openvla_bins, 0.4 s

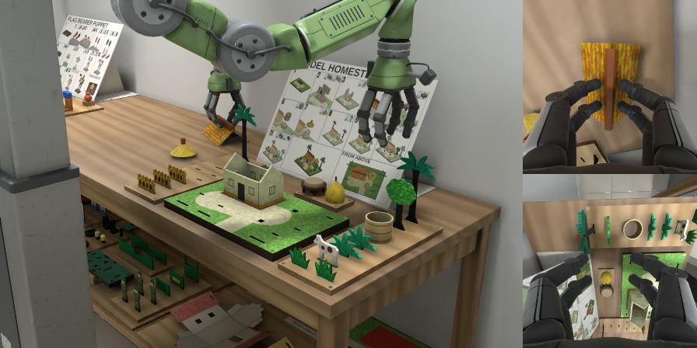R 243 -78 1185, 0 94 35, -73 24 -64, 58, tips 18 -37 147, 18 36 147, -18 36 147, -18 -36 147. L -106 -155 1798, 0 93 36, 91 -14 38, 24, tips 19 20 146, 18 -20 147, -18 -20 147, -18 20 146. Base. Camera 535, 0 -93 -35

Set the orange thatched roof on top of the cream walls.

128 128 128 128 128 128 118 128 128 128 128 128 128 128 128 128 128 128 128 128 129 128 128 128 128 50 128 128 128 128 128 128 128 128 128 128 128 128 128 128 128
